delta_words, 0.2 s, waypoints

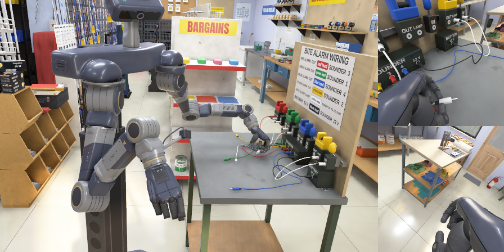R -5 477 669, 25 97 8, 32 0 -95, 8, tips 17 30 106, 18 63 108, 7 44 74, -10 40 66, -21 39 60. L 383 632 1427, -19 86 -46, -92 0 38, 1, tips 17 -34 107, 18 -56 108, 7 -44 67, -10 -42 60, -22 -40 55. Base. Camera 661, 2 33 94, 100 -5 0

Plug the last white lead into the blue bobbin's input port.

R right 0 open 1t500500500i500500500m500500500r500500500l501500499 L right 1 up 3 near 1 ccw 1 close 1t501495497i501505497m500500500r500500501l501499500 B500500500
